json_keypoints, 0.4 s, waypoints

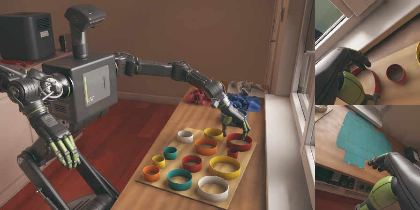R 301 -412 236, 0 0 -100, 100 0 0, 96, tips 15 -12 123, 21 106 124, 4 106 125, -13 107 122, -28 104 102. L 637 244 90, -1 0 -100, -97 -22 1, 59, tips 15 -9 124, 24 -83 125, 7 -84 125, -10 -40 66, -21 -39 59. Base. Camera 949 -957 728, -46 80 -38, 87 50 -1
{"right": {"points": [300.8, -411.7, 355.7, 242.7, -411.6, 235.7, 358.7, -411.6, 235.6], "thumb": [14.9, -12.0, 123.1], "index": [21.1, 105.6, 124.2], "middle": [3.9, 106.3, 125.3], "ring": [-12.5, 106.7, 121.6], "little": [-28.2, 104.3, 102.2]}, "left": {"points": [637.8, 244.7, 209.6, 598.7, 235.5, 89.8, 675.7, 253.2, 89.4], "thumb": [15.0, -9.4, 123.9], "index": [24.2, -83.4, 125.3], "middle": [6.7, -83.5, 125.3], "ring": [-9.8, -40.0, 65.8], "little": [-21.5, -38.9, 59.4]}, "base": [0.0, 0.0, 0.000]}

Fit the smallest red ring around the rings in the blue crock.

{"right": {"points": [300.9, -412.1, 355.2, 242.8, -411.9, 235.3, 358.8, -411.9, 235.2]}, "left": {"points": [651.6, 196.8, 189.7, 612.1, 188.7, 70.0, 689.7, 203.3, 69.5], "thumb": [15.1, -9.5, 123.9], "index": [24.2, -83.5, 125.3], "middle": [6.7, -83.6, 125.3], "ring": [-9.8, -40.1, 65.7], "little": [-21.2, -39.1, 58.5]}, "base": [-0.1, 0.0, 0.000]}
